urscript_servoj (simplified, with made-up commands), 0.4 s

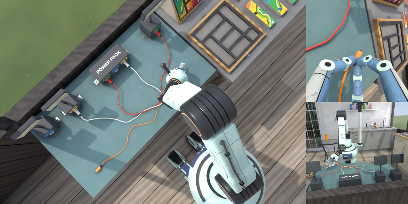R joints 7 32 129 71 -40 44, 424 -207 885, 30 -65 -70, -64 -68 36, 2, tips 0 -10 146, 6 3 144, -8 6 146. Torso joints 279. Base. Camera 292 104 1914, 10 -10 -99, -69 -73 0
servoj([0.1157, 0.5521, 2.2433, 1.2314, -0.6910, 0.7697])
rq_move(251)
set_thumb([0.000, -0.010, 0.146])
set_index([0.006, 0.003, 0.144])
set_middle([-0.008, 0.006, 0.146])
set_torso([0.279])
set_base([0.000, 0.000, 0.0000])

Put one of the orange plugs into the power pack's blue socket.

servoj([0.0357, 0.4854, 2.2536, 0.9693, -0.5300, 0.7111])
rq_move(255)
set_thumb([0.000, -0.006, 0.144])
set_index([0.003, 0.002, 0.143])
set_middle([-0.002, 0.001, 0.142])
set_base([0.000, 0.000, 0.0001])
